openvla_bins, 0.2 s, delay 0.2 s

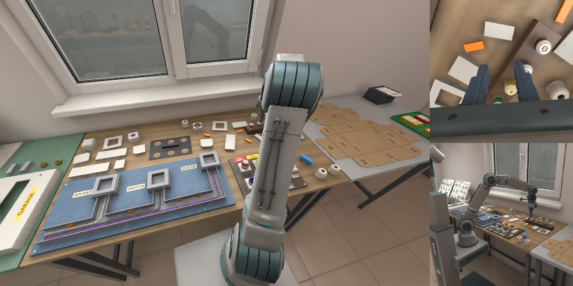R 245 -104 763, 0 72 70, -76 -45 47, 31. Base. Camera 549, 0 -71 -70

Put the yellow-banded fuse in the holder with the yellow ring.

133 123 137 128 128 128 72 128 128 128
